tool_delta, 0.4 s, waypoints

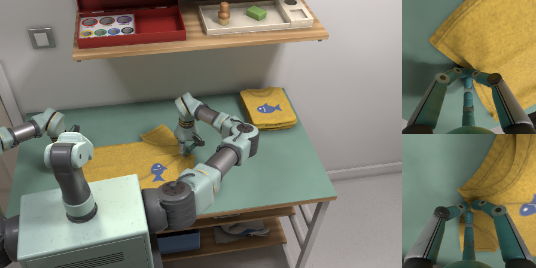R -49 1197 1120, -4 100 0, -99 -4 -16, 9, tips 0 -8 147, 12 7 147, -13 7 147. L -474 1197 1038, 12 99 2, 98 -12 16, 2, tips 0 6 147, 7 -6 147, -9 -8 147. Base. Camera 1993, 1 70 71, 100 -1 0

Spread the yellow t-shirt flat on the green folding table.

R501499504500501500491t500506499i499500500m507495500 L499503504500500500498t500492497i491507496m507507497 B500500500
